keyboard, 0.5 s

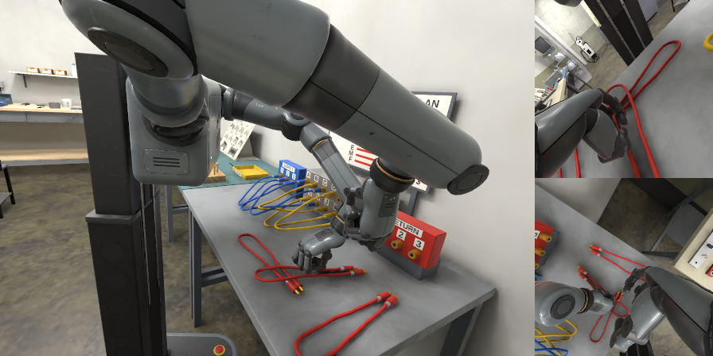R 184 222 475, -31 50 81, 17 87 -46, 30, tips 17 15 108, 27 78 109, 6 44 75, -13 40 67. L 148 437 590, 0 100 0, 97 0 23, 0, tips 17 -36 108, 25 -56 109, 6 -43 75, -13 -40 66. Base. Camera 1279, 2 30 95, 100 -8 0

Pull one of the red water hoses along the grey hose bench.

R> x1 L> d2 f21 w10
